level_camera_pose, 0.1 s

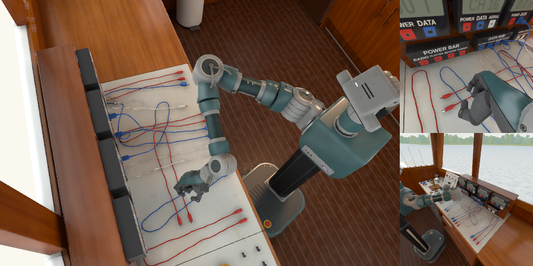R 45 1061 275, -1 88 -48, -90 20 40, 11, tips 18 28 107, 18 66 108, 6 43 74, -10 40 66, -21 39 60. Base. Camera 1985, 7 89 46, 100 -8 0
R511765319499588452410520540011t500500500i500500500m500500500r500500500l500500500 B500500500

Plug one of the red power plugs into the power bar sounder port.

R513769317510585449401513501011
